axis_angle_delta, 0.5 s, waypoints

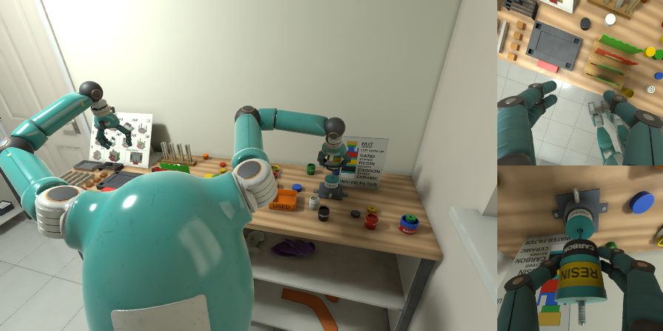R 373 -617 155, 43 -27 -86, 52 85 -1, 49, tips 0 -33 145, 12 32 146, -12 33 147. L 546 245 284, 25 -5 -97, -16 -99 1, 70, tips 0 44 145, 12 -43 146, -12 -43 146. Base. Camera -528 -148 708, 87 -11 -49, -16 -99 -6

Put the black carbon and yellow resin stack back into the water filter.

right position: 0.0 0.0 -4.7; gripper: 3.4; thumb: 0.0 1.3 -0.3; index: 0.0 -0.9 -0.2; middle: 0.0 -1.1 -0.2
left position: 0.0 0.0 0.0; gripper: 7.0; thumb: 0.0 0.0 0.0; index: 0.0 0.1 0.0; middle: 0.0 0.1 0.0
base: 0.0 0.0 0.0
